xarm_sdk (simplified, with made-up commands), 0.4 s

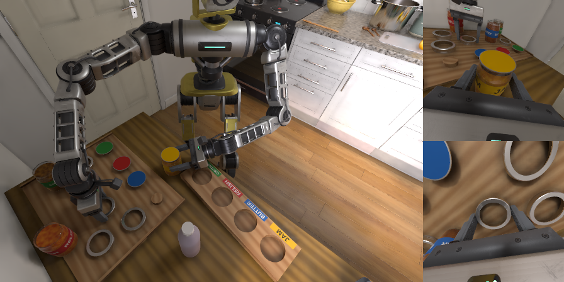R 541 -386 25, 0 0 -100, 95 30 0, 73. L 391 -164 61, 10 -96 -26, -99 -11 0, 69. Base. Camera 828 -77 674, -65 8 -76, 7 100 4
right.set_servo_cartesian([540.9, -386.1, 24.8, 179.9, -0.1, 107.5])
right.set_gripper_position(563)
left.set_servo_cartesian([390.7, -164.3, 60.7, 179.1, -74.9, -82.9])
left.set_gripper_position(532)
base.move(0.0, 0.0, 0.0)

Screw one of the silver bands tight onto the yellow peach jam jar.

right.set_servo_cartesian([539.4, -383.9, 50.5, 179.9, -0.1, 108.8])
right.set_gripper_position(502)
left.set_servo_cartesian([390.6, -164.2, 61.6, 179.0, -75.1, -82.8])
left.set_gripper_position(456)
base.move(0.1, -0.1, 0.0)
